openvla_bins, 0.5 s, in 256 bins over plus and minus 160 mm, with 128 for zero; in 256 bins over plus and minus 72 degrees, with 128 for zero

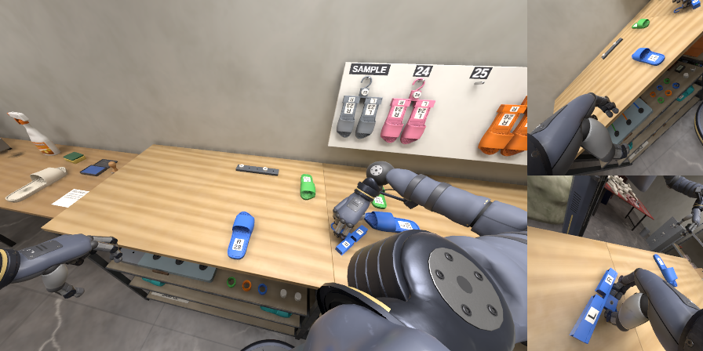R 275 191 594, 0 77 64, -80 38 -46, 25, tips 15 26 124, 23 66 125, 6 65 125, -10 42 56, -22 42 51. L -363 212 384, 0 77 64, -38 59 -71, 61, tips 15 -9 124, 24 -84 125, 6 -85 125, -10 -40 66, -22 -39 60. Base. Head -38 40. Camera 542, 0 -77 -64

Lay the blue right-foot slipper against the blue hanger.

126 106 109 128 125 126 144 128 113 128 128 143 127 128 144 128 128 126 130 128 128 130 128 128 128 128 128 128 161 128 128 128 128 128 128 128 128 128 128 128 128 128 128 128 128 128 128 128 128
